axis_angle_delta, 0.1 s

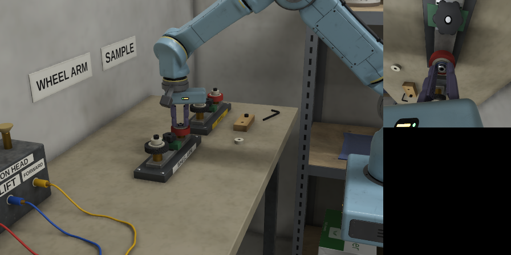R 615 89 926, 1 0 -100, 94 35 1, 19. Camera 191 1119 1337, 33 -87 -36, -94 -34 -3

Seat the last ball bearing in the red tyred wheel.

position: -0.1 0.0 -1.8; rotation: 0.91 -0.22 0.36 0.2; gripper: 1.9
